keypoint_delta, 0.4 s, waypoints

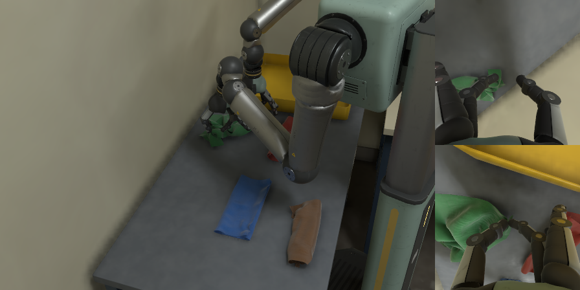R 67 945 1429, -1 100 0, 100 1 -1, 0, tips 0 -8 145, 23 85 143, 0 9 147, -23 78 145. L -66 869 1219, -25 96 10, -92 -21 -32, 31, tips 0 25 145, 23 -103 129, 0 -23 147, -23 -103 129. Base. Camera 998, -4 61 79, 100 7 0

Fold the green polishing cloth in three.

R527501478501500503501500498t500517491i500504498m500475487r500500500 L500500500496499499505501501t500501500i500500500m500500500r500500500 B500500500
